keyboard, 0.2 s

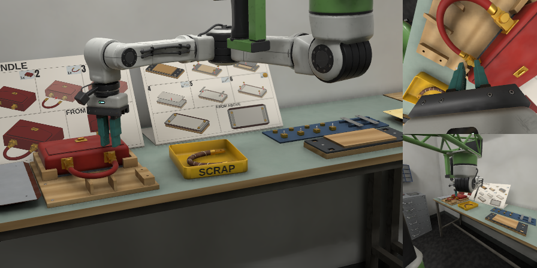R -250 479 1585, 0 100 0, -92 0 40, 22. Base. Camera 563, -1 28 96, 100 4 0

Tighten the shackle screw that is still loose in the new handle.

> d6 r25 s16 z40
